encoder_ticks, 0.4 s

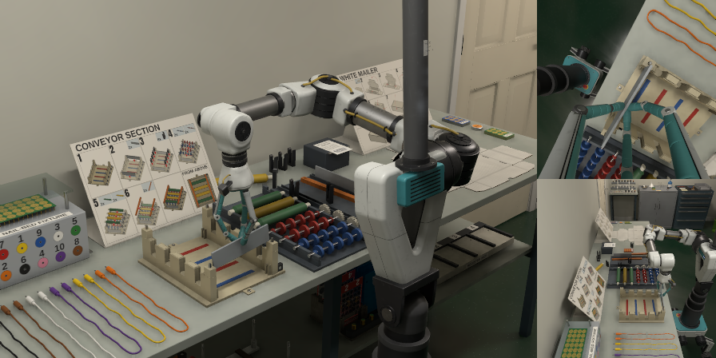R joints 108 -4 -90 89 -76 92 -88, 370 197 138, -3 -4 -100, 100 0 -3, 2, tips 0 -10 199, 6 4 199, -4 4 199. Torso joints 275. Base. Camera -959 1291 1033, 69 -61 -39, -66 -75 1
3278,2004,1026,3055,1181,3095,1050,2,0,-10,199,6,4,199,-4,4,199,275,0,0,2048

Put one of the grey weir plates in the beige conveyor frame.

3248,2033,1015,3098,1148,3049,1059,0,0,-3,198,0,0,197,2,-1,196,275,0,0,2048
